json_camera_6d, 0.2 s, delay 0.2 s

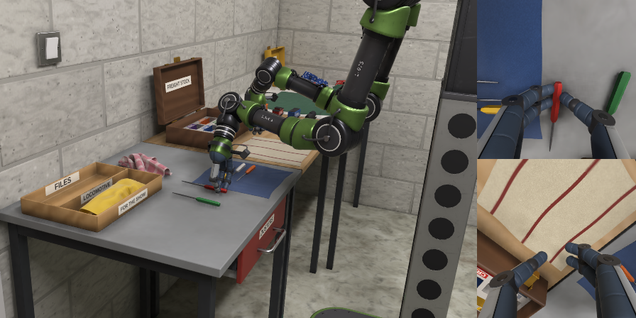R 58 -111 1840, -5 94 32, 48 31 -82, 27, tips 0 -23 146, 12 22 147, -12 22 147. L -55 81 1481, -5 94 33, -42 28 -86, 8, tips 0 13 145, 12 -11 147, -12 -12 147. Base. Camera 1381, 5 -94 -33
{"right": {"position": [0.058, -0.111, 1.840], "rotation": [0.877, -0.111, 0.467, 0.477, 0.310, -0.822], "gripper": 0.027, "thumb": [0.000, -0.023, 0.146], "index": [0.012, 0.022, 0.147], "middle": [-0.012, 0.022, 0.147]}, "left": {"position": [-0.055, 0.081, 1.481], "rotation": [0.907, 0.182, -0.380, -0.419, 0.284, -0.863], "gripper": 0.008, "thumb": [0.000, 0.013, 0.145], "index": [0.012, -0.011, 0.147], "middle": [-0.012, -0.012, 0.147]}, "base": [0.000, 0.000, 0.000]}

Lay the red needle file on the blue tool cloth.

{"right": {"position": [0.058, -0.111, 1.840], "rotation": [0.877, -0.111, 0.467, 0.477, 0.310, -0.822], "gripper": 0.027, "thumb": [0.000, -0.023, 0.146], "index": [0.012, 0.022, 0.147], "middle": [-0.012, 0.023, 0.147]}, "left": {"position": [-0.053, 0.062, 1.476], "rotation": [0.868, 0.202, -0.454, -0.495, 0.264, -0.828], "gripper": 0.000, "thumb": [0.000, 0.007, 0.143], "index": [0.012, -0.007, 0.146], "middle": [-0.012, -0.009, 0.145]}, "base": [0.000, 0.000, 0.000]}
